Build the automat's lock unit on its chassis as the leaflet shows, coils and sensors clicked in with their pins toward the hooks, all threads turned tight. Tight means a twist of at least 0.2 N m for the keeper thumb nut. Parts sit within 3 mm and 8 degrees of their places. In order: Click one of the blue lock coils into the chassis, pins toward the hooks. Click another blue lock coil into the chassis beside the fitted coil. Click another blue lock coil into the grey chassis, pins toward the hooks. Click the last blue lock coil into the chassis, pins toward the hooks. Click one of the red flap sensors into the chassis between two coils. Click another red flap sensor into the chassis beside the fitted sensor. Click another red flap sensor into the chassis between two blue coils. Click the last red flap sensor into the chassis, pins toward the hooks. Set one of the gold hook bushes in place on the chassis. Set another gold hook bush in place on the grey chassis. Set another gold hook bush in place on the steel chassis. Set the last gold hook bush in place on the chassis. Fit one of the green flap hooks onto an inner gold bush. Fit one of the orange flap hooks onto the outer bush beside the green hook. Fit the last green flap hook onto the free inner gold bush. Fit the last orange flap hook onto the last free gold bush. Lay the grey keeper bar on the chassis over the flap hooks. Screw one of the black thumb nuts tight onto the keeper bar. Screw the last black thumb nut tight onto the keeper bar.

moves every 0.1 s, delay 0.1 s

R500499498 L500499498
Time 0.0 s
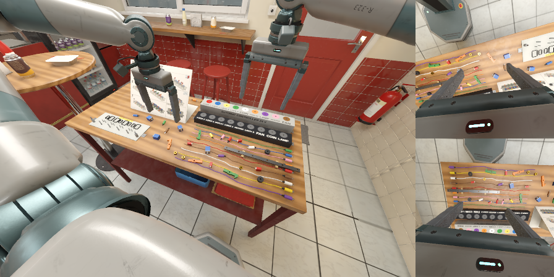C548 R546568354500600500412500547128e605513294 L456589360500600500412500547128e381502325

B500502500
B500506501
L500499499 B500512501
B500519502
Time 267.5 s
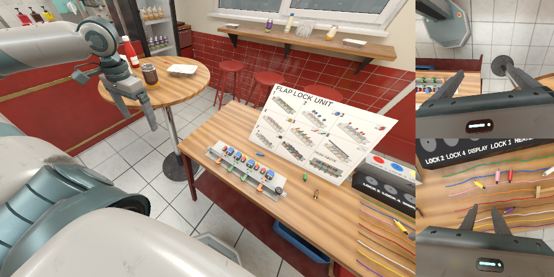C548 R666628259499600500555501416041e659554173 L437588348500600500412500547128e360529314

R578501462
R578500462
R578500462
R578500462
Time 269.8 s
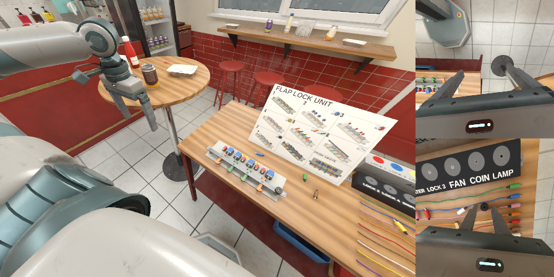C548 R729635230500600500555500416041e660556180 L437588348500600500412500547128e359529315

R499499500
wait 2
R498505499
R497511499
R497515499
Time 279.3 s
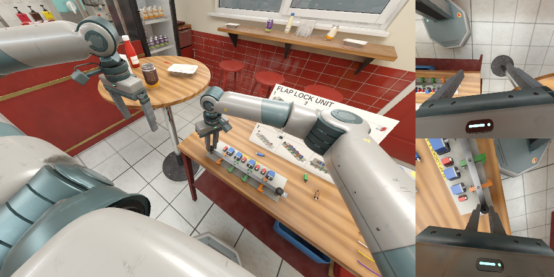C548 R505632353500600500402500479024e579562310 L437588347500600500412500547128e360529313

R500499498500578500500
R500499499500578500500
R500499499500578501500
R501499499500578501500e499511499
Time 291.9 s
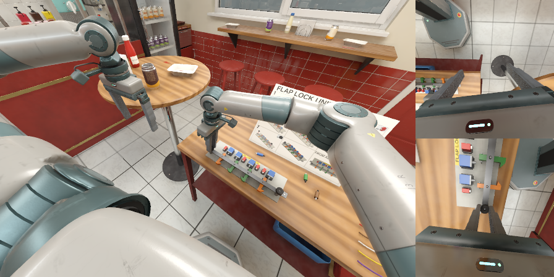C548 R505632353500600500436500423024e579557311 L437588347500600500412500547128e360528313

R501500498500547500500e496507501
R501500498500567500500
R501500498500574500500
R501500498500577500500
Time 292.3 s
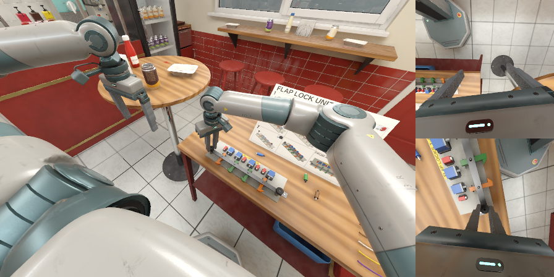C548 R505632353500600500404500471024e579558311 L437588347500600500412500547128e360528313

R501500498500577500500
R501500498500578500500
R501500498500578501500
R501500498500578501500
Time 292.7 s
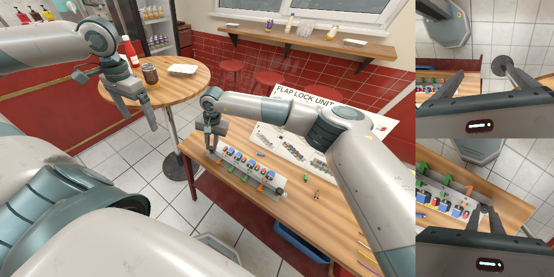C548 R505632353500600500415500553024e579559311 L437588347500600500412500547128e360528313

R501500498500577501500
R501500498500577500500
R501500498500577500500
R501500498500578500500
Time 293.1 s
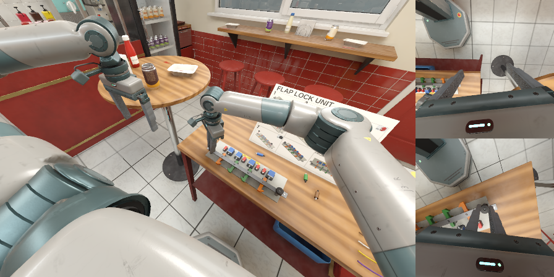C548 R505632353500600500482500598024e579560311 L437588347500600500412500547128e360528313

R501500498500578500500
R501500498500578500500e497509500
R501500498500578500500
R501500499500577500500
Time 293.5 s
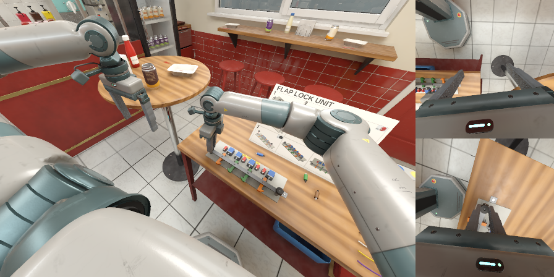C548 R505633353500600500570500571024e579562310 L437588347500600500412500547128e360528313

R501500499500577500500
R501500499500577500500
R501500499500578500500
R501500499500578500500
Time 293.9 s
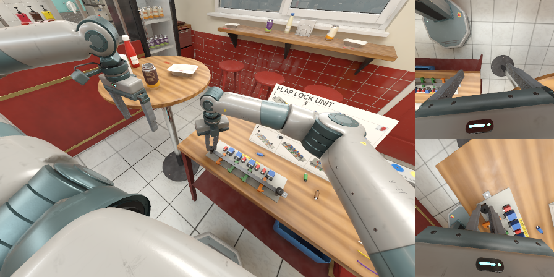C548 R505633353500600500600500506024e579564310 L437588347500600500412500547128e360528314

R501500499500578500500
R501500499500578500500e497512499
R501500499500578500500
R501500499500578500500
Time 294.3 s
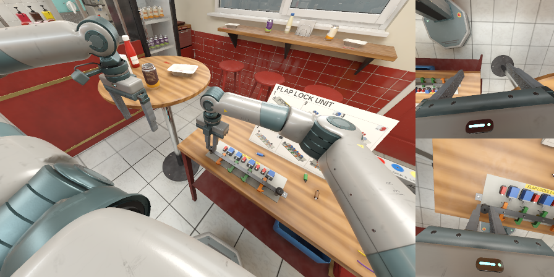C548 R505633353500600500570500429024e579567310 L437588348500600500412500547128e360528314

R501500498500577500500
R501500498500577500500
R501500498500561500500
R501500498500538500500
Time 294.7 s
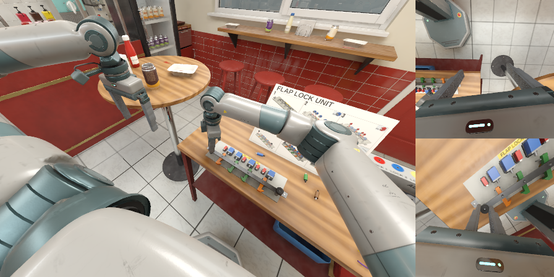C548 R505633353500600500496500400024e578570309 L438588347500600500412500547128e361528314

hold
hold
hold
hold
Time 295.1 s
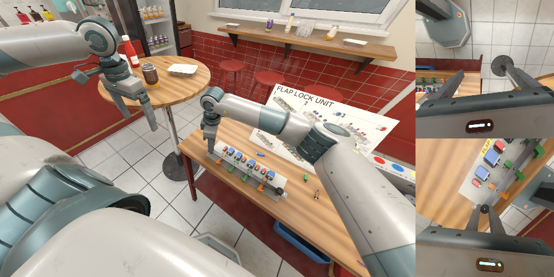C548 R505633353500600500481500402024e578571309 L437588347500600500412500547128e360528314

R501500498500476500511
R501500498500453500500
R500499499500433500500
R500498499500426500500
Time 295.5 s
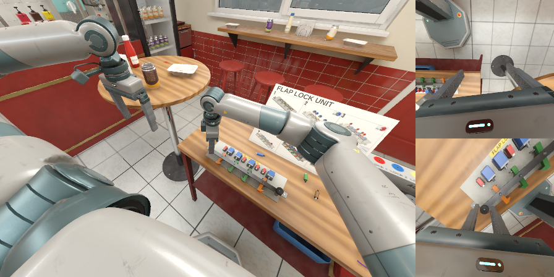C548 R505633353500600500518500402035e579569310 L437588347500600500412500547128e360528314

R500498499500423500500
R500498499500423500500
R500498499500423500500
R500499499500423500500
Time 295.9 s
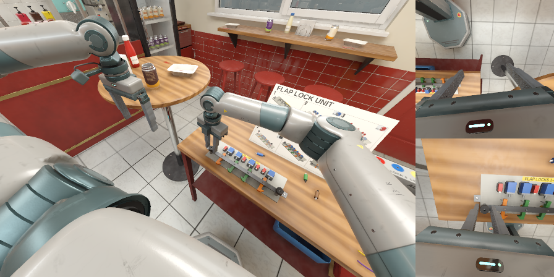C548 R505633353500600500585500448035e579566310 L437588347500600500412500547128e360528314

R501499499500423500500
R501499499500423500500
R500499498500423501500
R500499498500422501500
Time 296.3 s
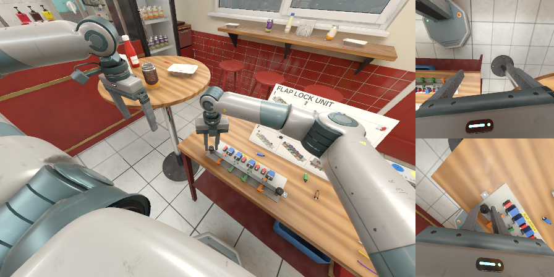C548 R505633353500600500592500539035e579563310 L437588347500600500412500547128e360528314

R500499499500422501500
R501499499501422500500
R500499499501423500500
R500499498500423500500
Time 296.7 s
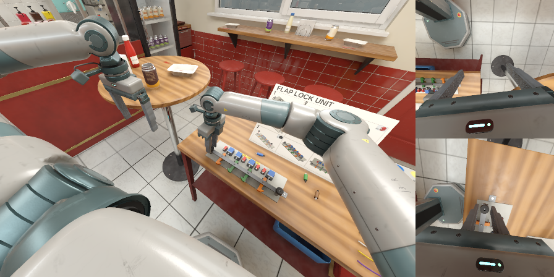C548 R505633353500600500542500591035e579561311 L437588347500600500412500547128e360528314

R501499498500423500500
R501499499500423500500e497500501
R501498499500423500500
R500498499500423500500
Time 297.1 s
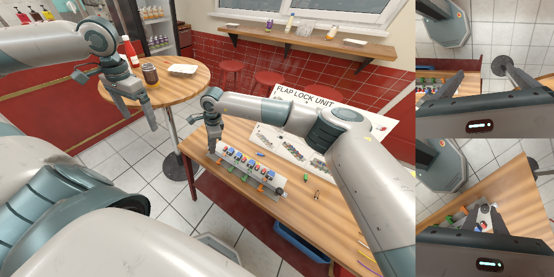C548 R505633353500600500460500592035e579560311 L437588347500600500412500547128e360528314

R500498499500423500500
R500499499500422500500
R500499498500422500500
R501499498500422500500
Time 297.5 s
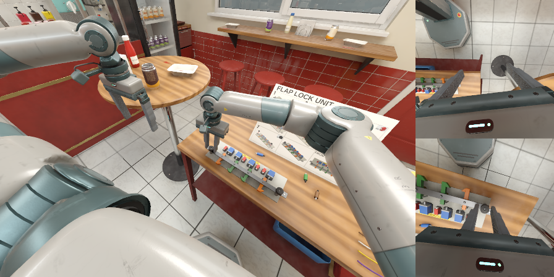C548 R505633353500600500405500531035e579559311 L437588347500600500412500547128e360529314

R501499498500423500500
R501499499500423500500
R500499499500424500500
R500499499500440500500
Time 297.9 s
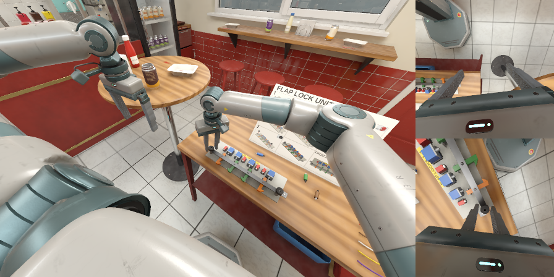C548 R505633353500600500414500450035e579558311 L437588347500600500412500547128e360528314

R500499498500462500465
hold
hold
hold
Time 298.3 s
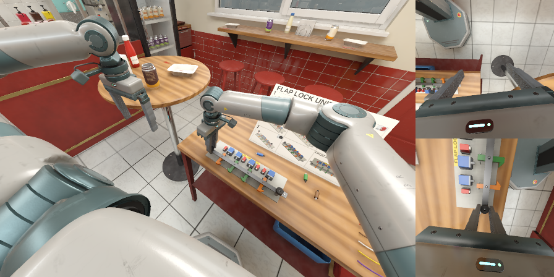C548 R505633353500600500435500424025e579557311 L437588347500600500412500547128e360528313

hold
hold
R500499499501524500500
R500499499501547500500
R500499499501567500500
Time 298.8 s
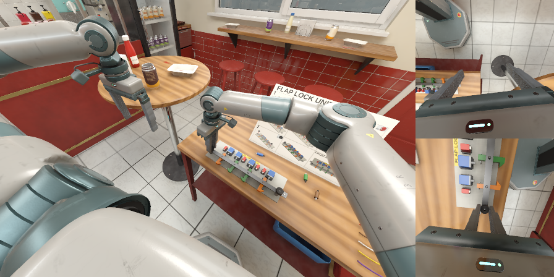C548 R505633353500600500427500431025e579557311 L437588347500600500412500547128e360528313

R501499499500574500500
R501499499500576500500
R501499499500577500500
R501499499500577500500e498508500
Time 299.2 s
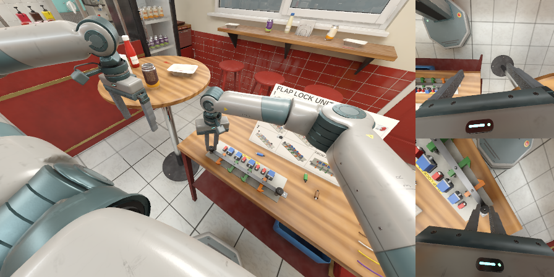C548 R505633353500600500401500514025e579558311 L437588347500600500412500547128e360529314

R501499499500578500500
R501499499500578500500
R501499499500578500500
R501499499500578500500
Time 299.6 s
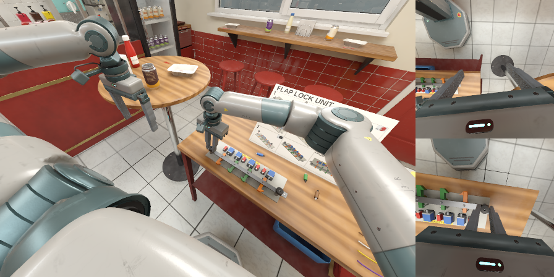C548 R505633353500600500436500577025e579560311 L437588347500600500412500547128e360529314

R501499499500577500500
R501499499500577500500
R501499498500577500500
R501499498499578500500
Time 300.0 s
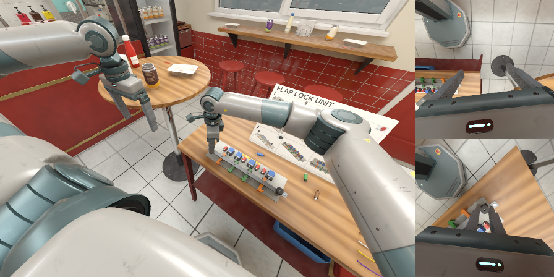C548 R505633353500600501525500597025e579562311 L437588347500600500412500547128e360529314

R501499498499578500500
R501499498499578500500
R501499498500577500500
R501499498500577500500
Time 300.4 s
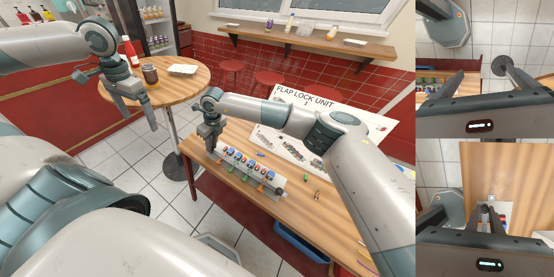C548 R505633353500600500584500554025e579563310 L437588347500600500412500547128e360529313

R501499498500577500500e498510499
R501499498500578500500
R501499498500578500500
R501499498500578500500
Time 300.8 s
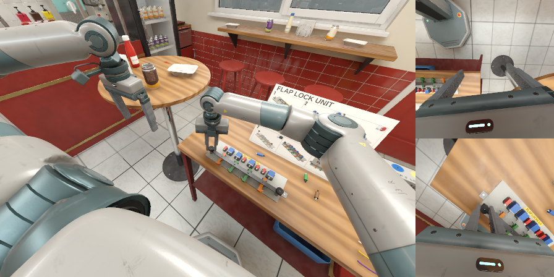C548 R505633353500600500593500463025e579566310 L438588347500600500412500547128e361528313

R501499498500577501500
R501499498500577501500
R500499498500577501500
R500499498500577500500
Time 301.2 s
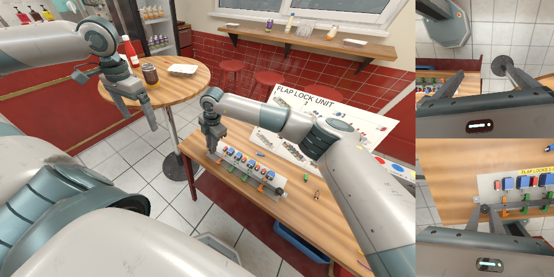C548 R505633353500600500544500410025e579568310 L438588347500600500412500547128e361528313

R500499498500561500500
R500499498500538500500
hold
R501499499500506500500
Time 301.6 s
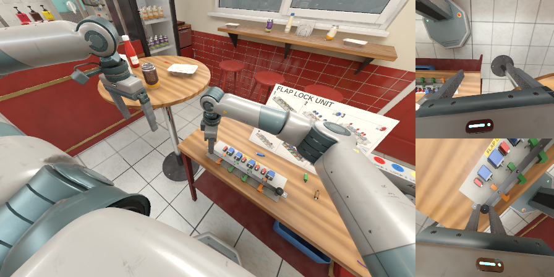C548 R505633353500600500483500401025e578570309 L437588347500600500412500547128e360528313

hold
hold
R501499499500477500510
R501499498500453500500
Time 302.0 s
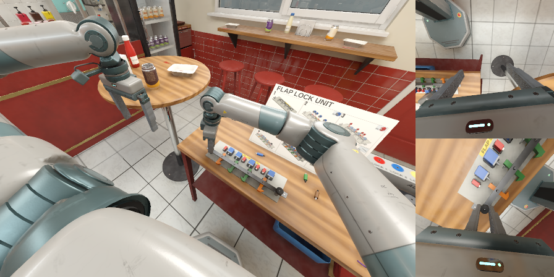C548 R505633353500600500481500402025e578570309 L437588347500600500412500547128e360529314

R500499498500434500500
R500499498500427500500
R500499499500424500500
R500498499500423500500
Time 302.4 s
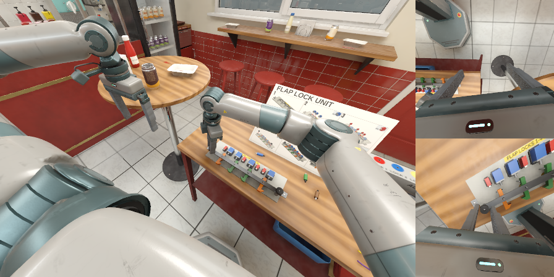C548 R505633353500600500546500411035e578567310 L437588347500600500412500547128e360529314

R500499499500423500500e498496501
R500499498500423500500
R501499499500423500500
R501498499500423501500
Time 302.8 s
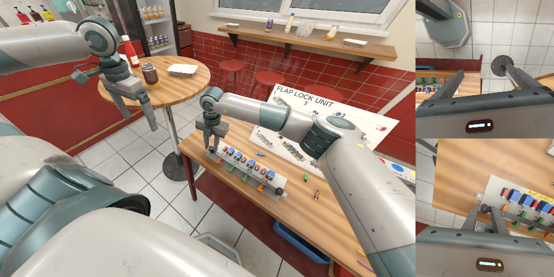C548 R505633353500600500597499475035e578565310 L437588347500600500412500547128e360528314

R501498499500424501500
R500499498500424501500
R500499498500424500500
R500499499500423500500
